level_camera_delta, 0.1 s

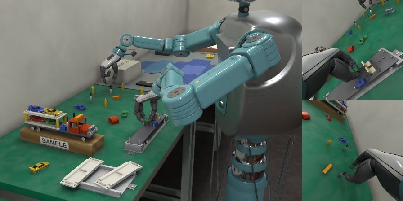R -207 513 1610, 0 100 0, -88 0 -48, 12, tips 15 28 124, 15 66 126, 6 43 74. L -15 540 1207, 0 100 0, 93 0 -35, 10, tips 15 -33 124, 24 -58 125, 6 -59 125. Base. Camera 589, 0 36 93, 100 -1 0

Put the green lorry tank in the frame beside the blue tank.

R500500500500500500501t500500500i500500500m500500500 L500504500500500500490t502485495i498507498m500507497 B500500500
